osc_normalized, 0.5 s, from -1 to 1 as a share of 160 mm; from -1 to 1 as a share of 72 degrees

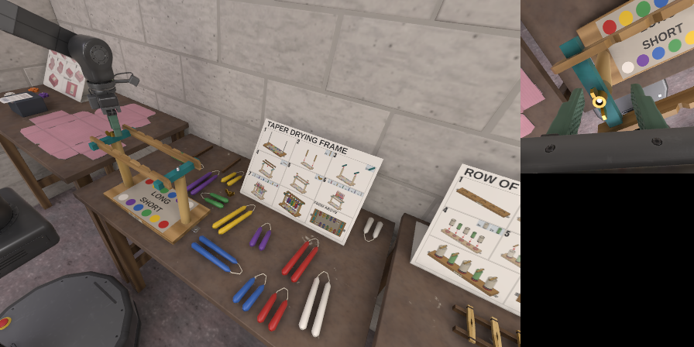R 443 -59 253, 0 0 -100, -37 -93 0, 52. Base. Camera 82 -803 649, 69 39 -61, 54 -84 8

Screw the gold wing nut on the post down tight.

[-0.041, 0.082, -0.072, 0.000, 0.000, 0.000, 0.17, 0.000, 0.000, 0.000]
